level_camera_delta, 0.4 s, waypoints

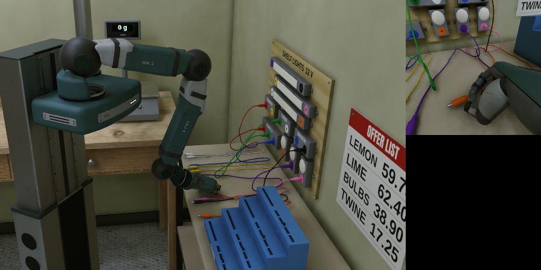R 48 855 1436, 26 71 65, 93 0 -38, 0, tips 18 36 105, 20 46 106, 6 44 65. Base. Camera 854, 1 41 91, 100 -2 0

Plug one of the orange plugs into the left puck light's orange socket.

R500500500499499501500t501506498i501494496m500500499 B500500499
